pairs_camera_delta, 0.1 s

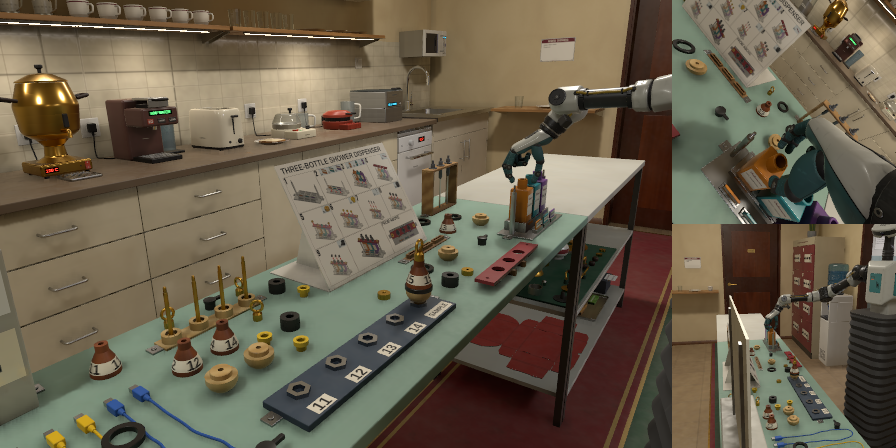R 530 -131 1405, 3 95 30, -94 -8 33, 42, tips 15 18 124, 24 75 126, 6 75 126, -10 40 65, -21 38 58. Base. Camera 459, -3 -96 -29

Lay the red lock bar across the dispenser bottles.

position x=-6 y=-21 z=-18 rotation rx=+0.2 ry=+0.9 rz=+0.3 thumb thumb_x=+0 thumb_y=+0 thumb_z=+0 index index_x=+0 index_y=+1 index_z=+0 middle middle_x=+0 middle_y=+0 middle_z=+0 ring ring_x=+0 ring_y=+0 ring_z=+0 little little_x=+0 little_y=+0 little_z=+0 | base forward=+0 left=+0 turn_left=+0.0
